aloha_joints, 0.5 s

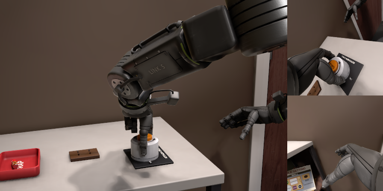R joints -32 2 -23 122 -46 -32 99, 382 -65 828, 60 53 -60, 73 -68 12, 81, tips 13 -10 103, 18 89 104, 3 90 105, -11 90 102, -24 88 86. L joints 86 63 -110 91 122 -43 -62, 502 276 891, 0 1 -100, -34 94 1, 54, tips 14 -7 105, 20 -74 106, 5 -74 105, -8 -34 49, -18 -34 44. Torso joints 748. Base. Camera 174 963 1207, 42 -87 -26, -90 -43 -2
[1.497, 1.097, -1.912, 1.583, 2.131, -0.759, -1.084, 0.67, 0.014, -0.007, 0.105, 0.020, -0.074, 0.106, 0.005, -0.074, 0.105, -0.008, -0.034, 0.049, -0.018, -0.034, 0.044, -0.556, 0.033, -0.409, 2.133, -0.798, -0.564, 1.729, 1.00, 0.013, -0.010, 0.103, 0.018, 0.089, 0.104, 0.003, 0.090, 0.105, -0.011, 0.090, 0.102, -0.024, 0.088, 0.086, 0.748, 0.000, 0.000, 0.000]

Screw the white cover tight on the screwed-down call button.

[1.485, 0.789, -1.918, 1.146, 2.311, -1.416, -2.026, 0.49, 0.012, -0.021, 0.104, 0.020, -0.066, 0.106, 0.005, -0.066, 0.104, -0.008, -0.035, 0.047, -0.018, -0.035, 0.043, -0.558, 0.034, -0.409, 2.134, -0.798, -0.563, 1.730, 1.00, 0.013, -0.010, 0.103, 0.018, 0.089, 0.104, 0.003, 0.090, 0.105, -0.011, 0.090, 0.102, -0.024, 0.088, 0.086, 0.748, 0.000, 0.000, 0.001]
